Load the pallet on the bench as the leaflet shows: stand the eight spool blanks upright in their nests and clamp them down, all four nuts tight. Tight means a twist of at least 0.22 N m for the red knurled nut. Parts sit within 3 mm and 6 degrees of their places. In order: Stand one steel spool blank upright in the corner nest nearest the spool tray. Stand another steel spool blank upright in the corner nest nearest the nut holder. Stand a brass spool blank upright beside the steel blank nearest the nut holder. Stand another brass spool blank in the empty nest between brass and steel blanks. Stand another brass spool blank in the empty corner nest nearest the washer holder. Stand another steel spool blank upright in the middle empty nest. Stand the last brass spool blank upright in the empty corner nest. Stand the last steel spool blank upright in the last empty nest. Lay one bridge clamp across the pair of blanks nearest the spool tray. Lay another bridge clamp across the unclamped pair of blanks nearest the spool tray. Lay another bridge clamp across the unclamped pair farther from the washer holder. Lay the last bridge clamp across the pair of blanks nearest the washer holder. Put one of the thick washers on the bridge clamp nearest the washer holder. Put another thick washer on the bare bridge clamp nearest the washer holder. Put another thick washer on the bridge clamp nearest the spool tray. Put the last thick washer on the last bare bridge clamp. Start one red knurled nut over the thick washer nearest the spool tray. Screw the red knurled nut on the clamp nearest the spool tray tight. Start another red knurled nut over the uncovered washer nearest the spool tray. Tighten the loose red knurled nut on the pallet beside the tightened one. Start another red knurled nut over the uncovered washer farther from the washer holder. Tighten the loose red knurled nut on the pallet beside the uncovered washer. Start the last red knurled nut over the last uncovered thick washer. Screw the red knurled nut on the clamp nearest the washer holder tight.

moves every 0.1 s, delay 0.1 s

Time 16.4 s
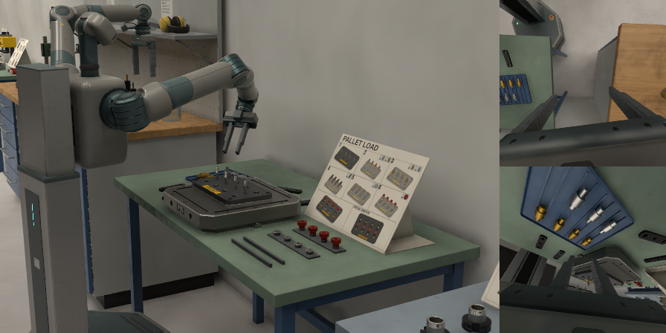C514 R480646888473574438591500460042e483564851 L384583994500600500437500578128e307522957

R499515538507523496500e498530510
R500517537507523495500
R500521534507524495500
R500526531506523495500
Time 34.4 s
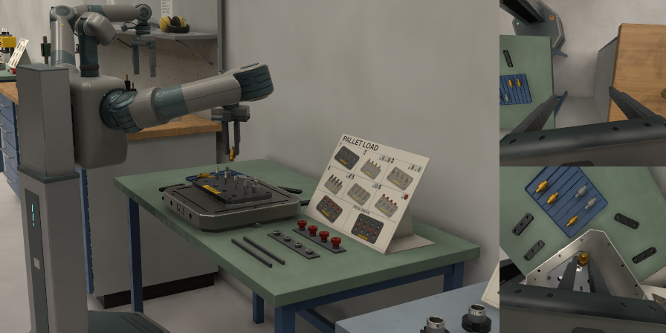C514 R484636835503599515597500475025e501561747 L384583994500600500437500578128e307523957

R514496454519485497500
R515498454519485497500
R515499454520485498500
R514502454520485499500
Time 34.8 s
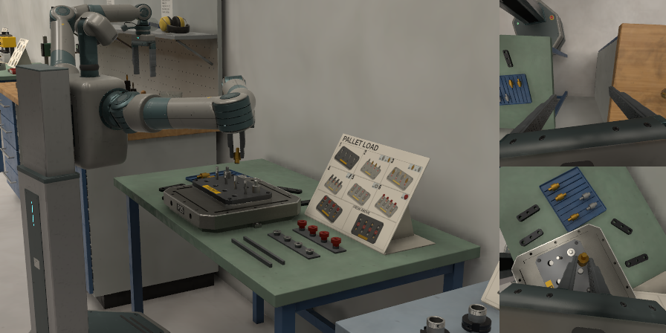C514 R488635821502593537600501492025e487579715 L384583994500600500437500578128e307523957

R514505455520485500500
R514509456520486501500e435551453
R514514458519486502500e443545465
R512523464519486502500e453538476
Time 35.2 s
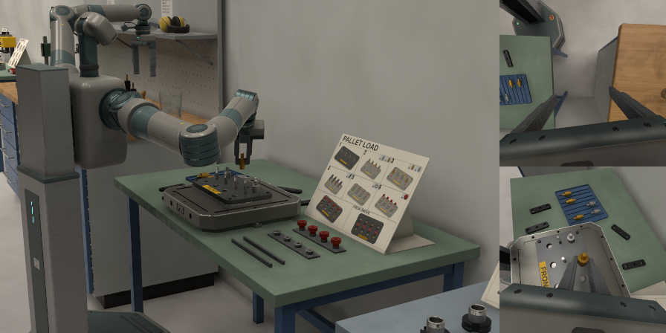C514 R493637806494582556600501509025e464597694 L384583994500600500437500578128e308523957

R509529472517487502500e466528485
R505526482512491501500e479518492
R502517490506495500500
hold
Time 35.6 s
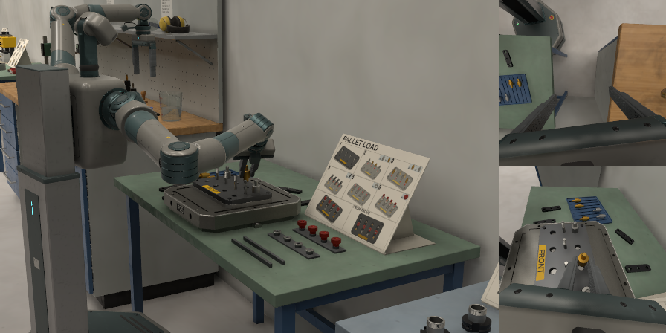C514 R496646797484571569598501522025e451608688 L384583994500600500437500578128e308523957

R499502499
hold
hold
hold
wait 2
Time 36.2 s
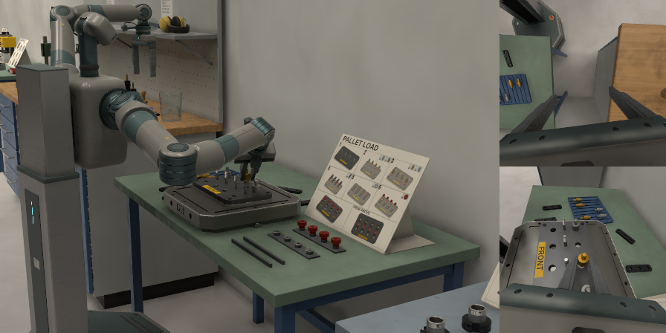C514 R496647797484571569597500523025e450609688 L384583994500600500437500578128e308523957

R498498501
hold
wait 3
R498500500
R498502501
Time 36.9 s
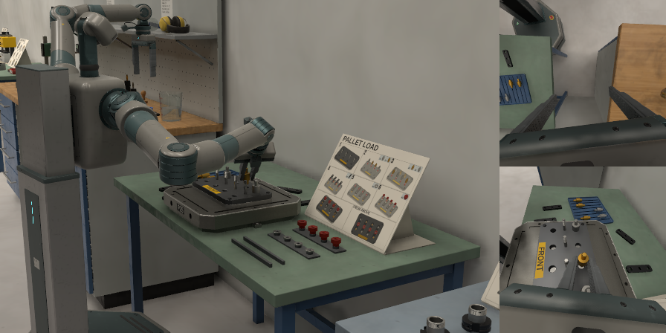C514 R495647797484571569597500523025e450609688 L384583994500600500437500578128e308523957

R498504501
R498506500
R499508500
R499510499
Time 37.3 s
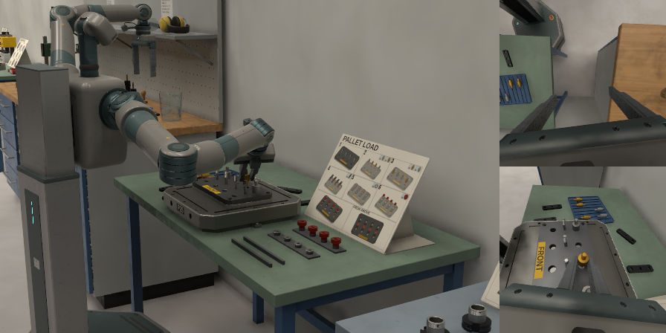C514 R495648798484571569597500523025e450609688 L384583994500600500437500578128e308523957

R499511499
R499510499
R498509500
hold
